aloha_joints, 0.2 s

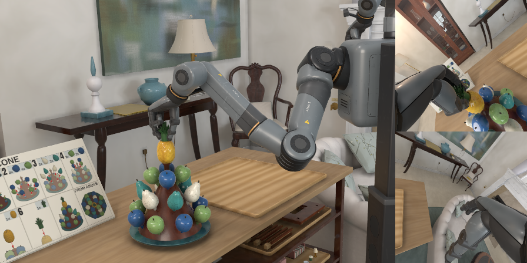R joints 84 56 -43 99 -111 99 -126, 544 -64 505, 0 0 -100, 100 0 0, 96, tips 17 -13 122, 29 106 123, 6 107 125, -18 107 121. L joints -39 20 84 125 58 -88 -6, 63 685 320, 3 8 -100, -68 -73 -8, 16, tips 17 -27 123, 25 -61 125, 6 -58 124, -14 -43 56. Torso joints 750. Base. Camera -1316 632 645, 97 -3 -23, -4 -100 -4
[-0.682, 0.357, 1.469, 2.188, 1.021, -1.539, -0.104, 0.16, 0.017, -0.027, 0.123, 0.025, -0.061, 0.125, 0.006, -0.058, 0.124, -0.014, -0.043, 0.056, 1.469, 0.974, -0.746, 1.731, -1.943, 1.732, -2.197, 1.00, 0.017, -0.013, 0.122, 0.029, 0.106, 0.123, 0.006, 0.107, 0.125, -0.018, 0.107, 0.121, 0.750, 0.000, 0.000, 0.000]

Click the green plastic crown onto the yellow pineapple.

[-0.682, 0.358, 1.470, 2.188, 1.024, -1.542, -0.102, 0.18, 0.017, -0.027, 0.123, 0.025, -0.062, 0.125, 0.006, -0.059, 0.124, -0.014, -0.043, 0.056, 1.468, 0.975, -0.746, 1.732, -1.943, 1.731, -2.197, 1.00, 0.017, -0.013, 0.122, 0.029, 0.106, 0.124, 0.006, 0.107, 0.125, -0.018, 0.107, 0.121, 0.750, 0.000, 0.000, -0.001]
